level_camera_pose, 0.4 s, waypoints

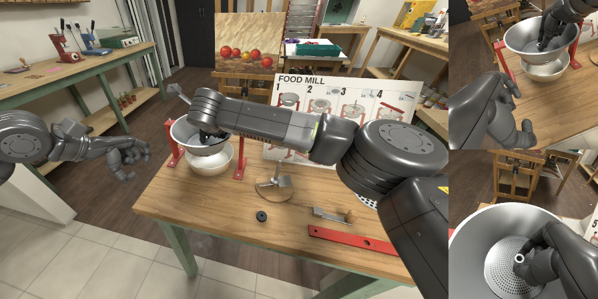R -67 341 457, -36 91 21, 50 0 86, 5, tips 15 32 124, 16 59 126, 7 45 62, -10 43 56, -22 42 51. L -221 332 309, 41 91 -11, -25 0 -97, 25, tips 16 -19 106, 16 -74 107, 6 -44 75, -10 -40 66, -21 -39 60. Base. Camera 1276, -1 65 76, 100 2 0
R483585364464591521550500586005t500500500i500500500m500500500r500500500l500500500 L445583327541591489475500403025t500500500i500500500m500500500r500500500l500500500 B500500500

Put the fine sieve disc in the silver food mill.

R483587364464591521550500586008t501497500i500502500l501499500 L445583327541591489475500403024t500499500i499500500r500500499
